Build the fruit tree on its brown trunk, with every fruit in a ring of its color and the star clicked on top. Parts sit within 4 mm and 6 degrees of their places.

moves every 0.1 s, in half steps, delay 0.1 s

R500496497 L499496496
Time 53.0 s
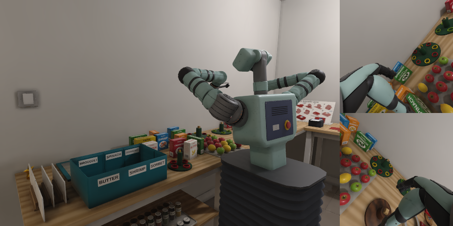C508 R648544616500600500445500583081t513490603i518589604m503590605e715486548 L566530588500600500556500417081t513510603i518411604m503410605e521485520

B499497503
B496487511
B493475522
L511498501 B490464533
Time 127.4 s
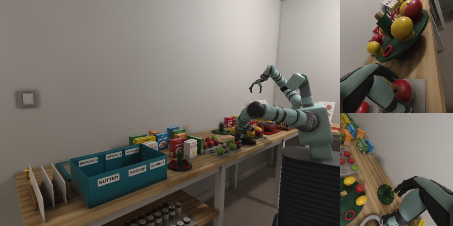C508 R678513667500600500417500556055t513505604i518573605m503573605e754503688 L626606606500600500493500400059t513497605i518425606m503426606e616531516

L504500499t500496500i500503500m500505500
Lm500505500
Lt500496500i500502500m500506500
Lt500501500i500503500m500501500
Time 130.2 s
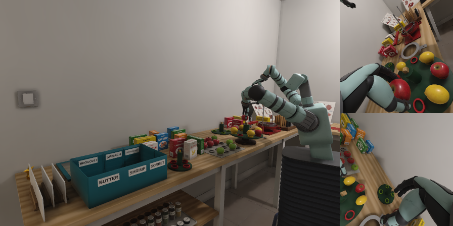C508 R678513667500600500417500556055t513505604i518573605m503573605e754503688 L647560631500600499480499402045t513492605i518435605m503434605e624508535

L579506591502508499500e529500606
L576518588503510500500e532512604
L572534583503510500500e535524601
L563552575503508500500
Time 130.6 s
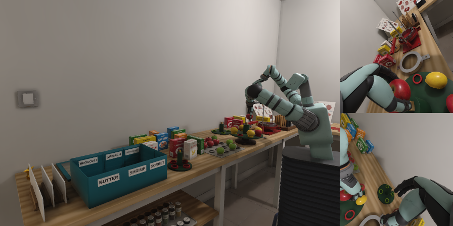C508 R678513667500600500417500556055t513505604i518573605m503573605e754503688 L663562651500600499473499404045t513492605i518435605m503434605e631507558

L550566560503506500500
L535574541503506500500
L522576523
L511566509503502500500
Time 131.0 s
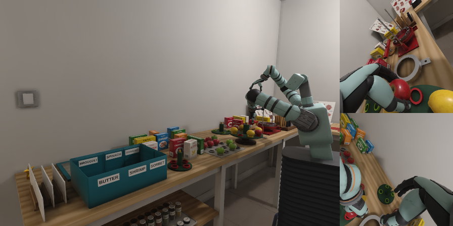C508 R678513668500600500417500556055t513505604i518573605m503573605e754503688 L673577663500600499468499405045t513492605i518435605m503434605e637515575

L504552502e499530514
L500536497e501518510
L500520497
hold
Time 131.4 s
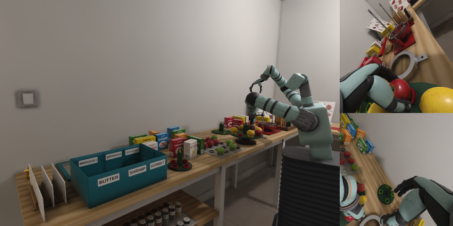C508 R678513667500600500417500556055t513505604i518573605m503573605e754503688 L674588665500600500468500405045t513492605i518435605m503434605e638521579

hold
L499498496
hold
Lt499488499m501505499
L499496496
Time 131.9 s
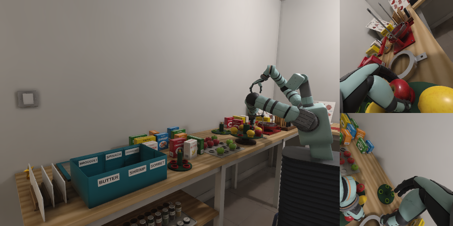C508 R678513667500600500417500556055t513505604i518573605m503573605e754503688 L674589665500600500468500405045t513492605i518435605m503434605e638521579

L499498496t499493500i500505500m500503500
L500502497t501499500i500501500m500501500
L500504497t501501500i500499500m500499500
L500502497t501501500i500498500m500498500
